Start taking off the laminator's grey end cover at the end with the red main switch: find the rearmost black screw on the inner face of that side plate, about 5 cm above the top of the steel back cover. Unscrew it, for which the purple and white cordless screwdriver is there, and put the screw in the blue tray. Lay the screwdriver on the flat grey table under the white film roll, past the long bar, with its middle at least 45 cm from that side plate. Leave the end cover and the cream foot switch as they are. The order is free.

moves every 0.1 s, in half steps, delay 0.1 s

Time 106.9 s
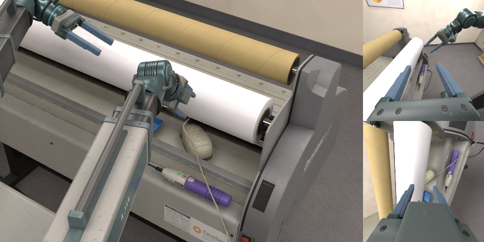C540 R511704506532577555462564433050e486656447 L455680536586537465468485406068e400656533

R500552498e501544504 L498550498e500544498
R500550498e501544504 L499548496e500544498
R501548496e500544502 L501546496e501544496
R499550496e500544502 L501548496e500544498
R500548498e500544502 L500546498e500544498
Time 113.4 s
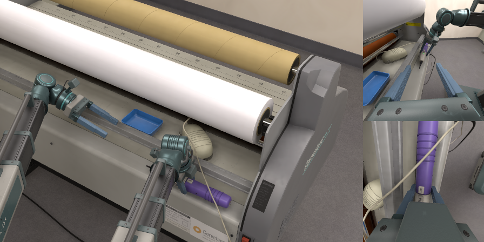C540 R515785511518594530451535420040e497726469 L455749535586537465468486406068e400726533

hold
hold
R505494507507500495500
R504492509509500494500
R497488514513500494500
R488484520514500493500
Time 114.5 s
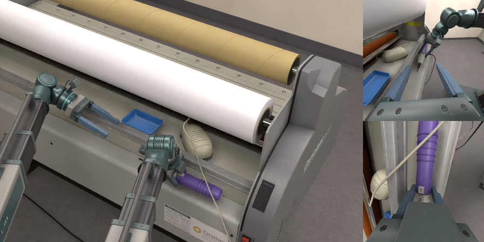C540 R506783519523589539453545424040e486726471 L455750536586537465468485406068e400726533

R455492524503500496500
R460486515509500496500
R463478503514498493500
R468468488521498488500
R470460478524498482500
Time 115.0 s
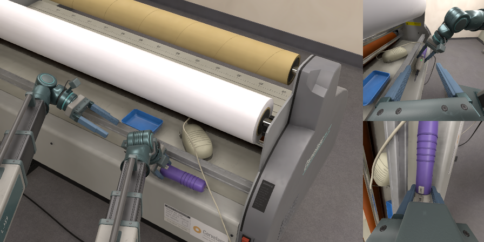C540 R494780523527585546456553428040e474726468 L455750536586537465468485406068e400726533

R472458474519490477500
R478462475510478469500
R490472480494466460500
R499482484481454451500 L500498498
R505486487472448446500
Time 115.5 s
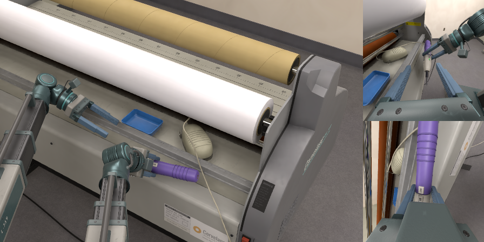C540 R489772518538572558483567428040e466726456 L455750536586537465468485406068e400726533

R507486487468446443500
R506486489467446442500
R506486489467446442500
R506484489467446442500
R506482489467446442500
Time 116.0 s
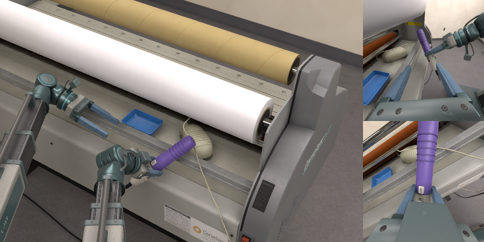C540 R491769515545567559552534422040e464726454 L455750536586537465468485406068e400726533

R508482489467446442500
R508480491467446442500
R508478491467448440500
R507478493467448438500
R507478493467446438500
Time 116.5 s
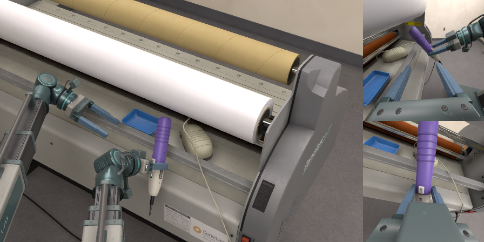C540 R493764514550560563587466464040e463726449 L455750536586537465468485406068e400726533

R507478493469446441500
R507478493469448441500
R505480495469450439500
R505484495470452443500
R505486495473456450500
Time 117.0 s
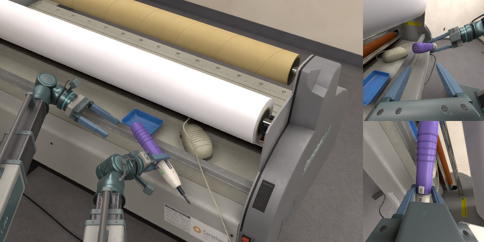C540 R494760513549553569561423516040e465726445 L455750536586537465468485406068e400726533

R503490496481468462500
R501492496489480475500
R501494496494490489500
hold
hold
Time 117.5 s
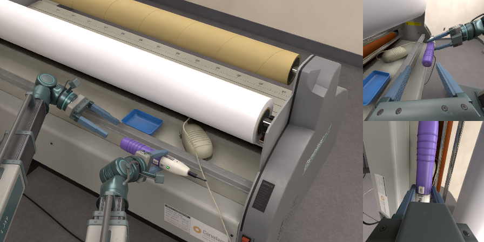C540 R495758512545551573528414543040e467726442 L455750536586537465468485406068e400726533

hold
R500504498e500508500 L500506498e500508500
R500520498e500524498 L500520498e500524500
R500536498e500538500 L500538498e500538500
R499546496e500544500 L499548496e500544498
R499552496e502544500 L499552496e502544498
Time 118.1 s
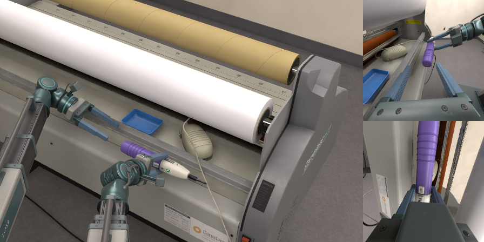C540 R495765513545551573528414543040e467734442 L455756536586537465468485406068e400734533

R499550496e502544502 L500550498e502544498
R500544498e500544500 L500544498e502544500
R500530498e499542496 L500532498e498542502
hold
hold
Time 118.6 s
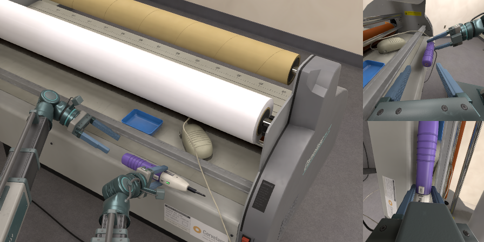C540 R495776513545551573528414543040e467744442 L455768536586537465468485406068e400744533

hold
hold
hold
L508500491500502502500
L517502485499504504500
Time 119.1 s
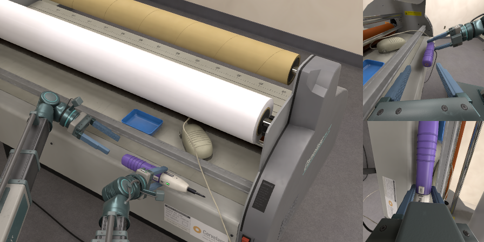C540 R495776513545551573528414543040e467744442 L455768535586537464468485407068e401744533

L531504476499508504500
L545508468499512506500
L554510462496514509500
L561510457496516509500
L561512457498516510500
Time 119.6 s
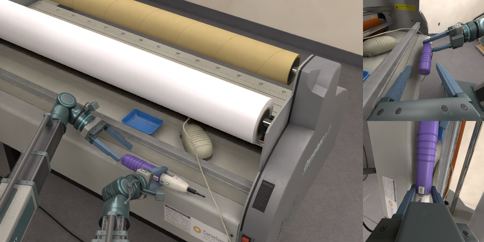C540 R495776513545551573528414543040e467744442 L468771527578542454458480411068e415744531

L557510460498514510500
L548510465498512508500
L543508470501510506500
L536508474503506507500
L529508479503504505500
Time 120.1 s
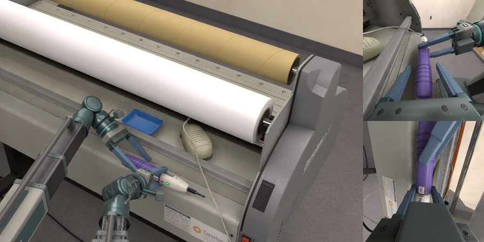C540 R495776513545551573528414543040e467744442 L480774519570547446451476416068e429744529

L524506480503504505500
L522506484503504505460
L517504487502502502460
L510500492502502500460
L503498495502502500460
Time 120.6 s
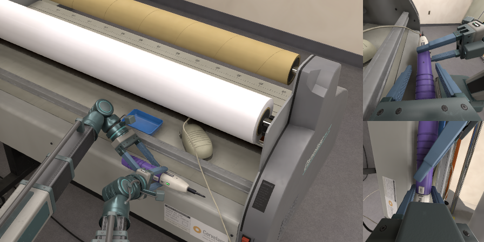C540 R495776513545551573528414543040e467744442 L486776515566551445449477417050e437744526

L500498498500500500460
R498496498500498500500 L502498500500498500461
hold
hold
R497496495
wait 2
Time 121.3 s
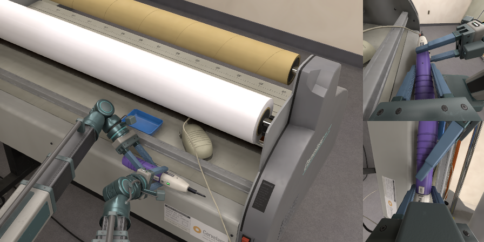C540 R496776513545551573528414543040e467744442 L486776515566551445449476417039e437744526

R497498495500500500540
hold
hold
hold
hold
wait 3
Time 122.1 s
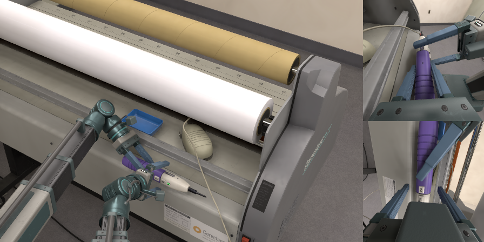C540 R495776512545551573528414543080e467744442 L486776515566551445450476417039e437744526

R500496498 L500496498500500498500
R503496496 L505496497505500495500
R510496490500506498500 L511496496512498492500
R524494480500514498500 L519496496517498487500
R543492468502524498500 L525496495523498484500
R564490454503534496500 L529494496528496481500
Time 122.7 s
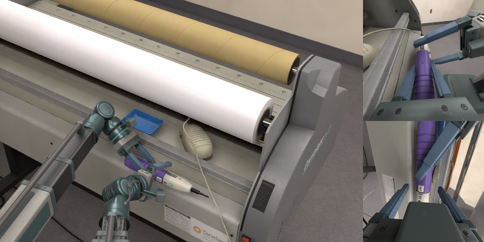C540 R498776511549551571529414541080e467744441 L489777515569552450449486415039e438744522

R575490441503542496500 L534492494529496479500
R576488434503544496500 L536490493530498481500
R571488430503544496500 L538492491530500483500
R561490430503542496500 L540490492527500485500
R547492440503536496500 L540490492523500488500
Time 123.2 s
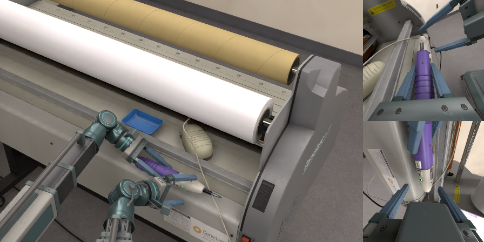C540 R519774493575547546540412525080e471744439 L500776513580551468452521415039e441744510

R533494458500524498500 L539492489516500491500
R519496475500514498500 L537494489509500494500
R506496489 L533494488505500497500
L524496491502500498500
L516496493502500498500
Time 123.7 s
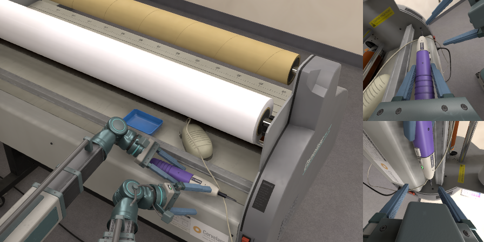C540 R525773486582546534543411517080e472744439 L509776511582550473453533418039e447744506

L509496496
hold
hold
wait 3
L498494500
L498494502
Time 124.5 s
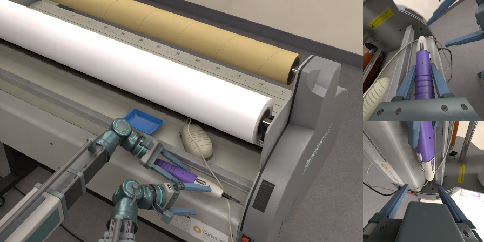C540 R525773486582546534542411517080e472744439 L512776511582551474453534419039e449744505

hold
hold
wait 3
L503494496
L505494495
L510492492498500498500
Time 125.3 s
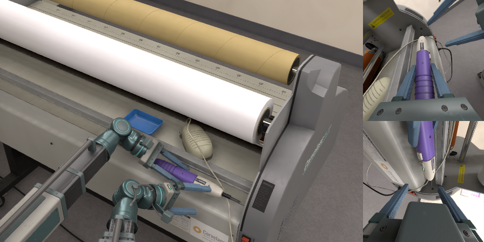C540 R525773486582546534542411517080e472744439 L512776511582550474453534419039e449744505

L512492490
L512494492
L510494492500500498500
L507494493
L507494493
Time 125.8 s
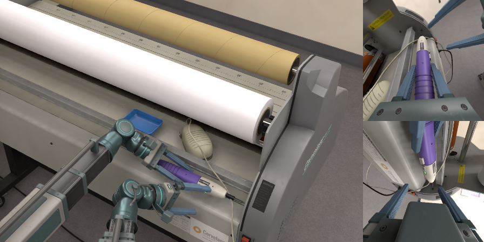C540 R525773486582546534542411517080e472744440 L515775509582550473453534419039e451744504

L505494495
L507494495
R500498498
hold
L505494493
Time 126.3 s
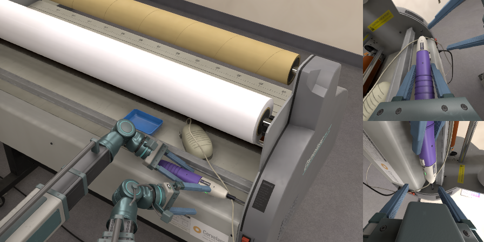C540 R524773486582546534542411517080e472744440 L515775509582550473453534419039e452744504

hold
hold
hold
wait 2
L500494498
L496494501
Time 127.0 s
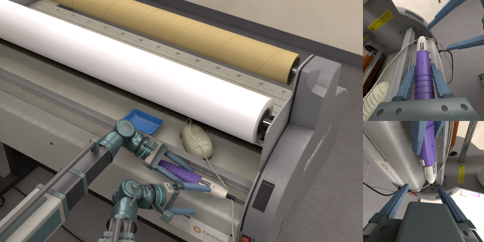C540 R525773486582546534542411517080e472744440 L515775509583550473453534419039e452744504

L498494500
L503494496
L507494495
L507494493
L507494493
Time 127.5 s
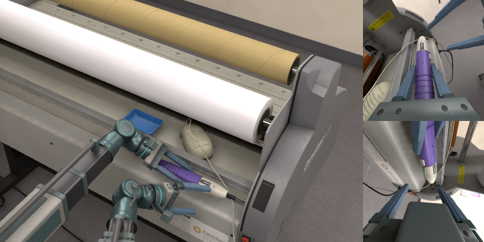C540 R524773486582546534542411517080e472744440 L515775509583550473453534419039e452744504

hold
hold
L500496498
L496496501
L498496500
L503496496
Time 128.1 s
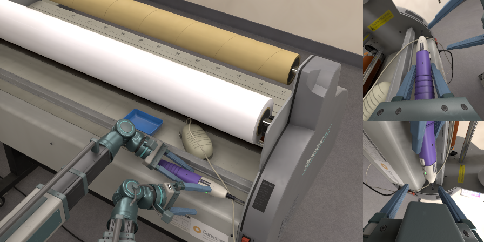C540 R525773486582546534542411517080e472744440 L515775509582550473453534419039e451744505

L507494493
L509494494
hold
hold
L507494493
hold
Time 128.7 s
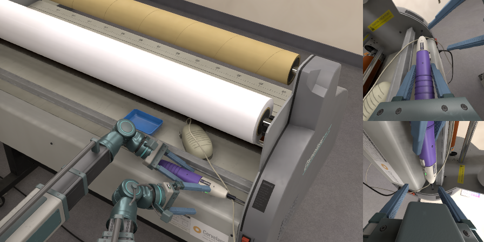C540 R524773486582546534542411517080e472744440 L515775509582550473453534419039e452744505

hold
L500496498
L498496502
L498496500
L503496496
L505496493
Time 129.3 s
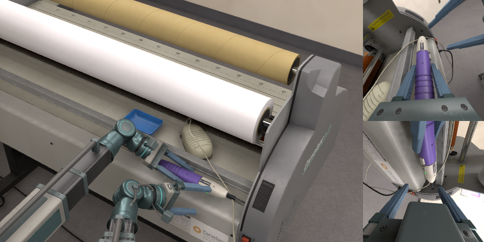C540 R525773486582546534542411517080e472744440 L515775509582550473453534419039e452744504

L507496493
hold
hold
hold
R500500500500498500460
R497502504500496502460
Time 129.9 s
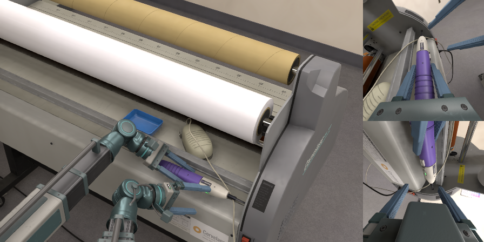C540 R524773486582546534542411518080e472744440 L515775509582550473453534419039e452744504

R495504507497492504460 L507496493
R494508511497488504500 L510496492
R493510513497484505460 L512496490
R491510513497484505460 L514496491
R491512513496484507460 L516496489
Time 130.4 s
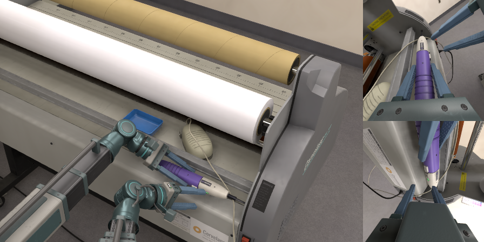C540 R523775489576550541543413525040e473744439 L515776509582550473453534419039e452744504

R493514515496484507461 L519496487
R493512513496484507500 L521494486
R493510513497484505500 L523494484
R493506515499488506500
R493504515499490504500 L526494483
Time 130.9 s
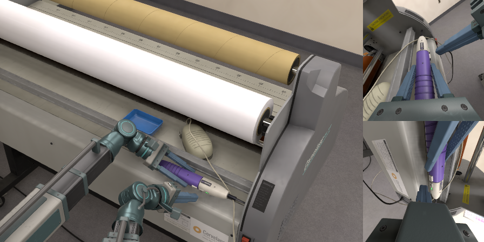C540 R520779495566556550544417534000e476744438 L515776509582550473453534419039e453744504

R495500515
R497496514502498500500 L528494481
R500494512
R502494511502500498500
R505494507
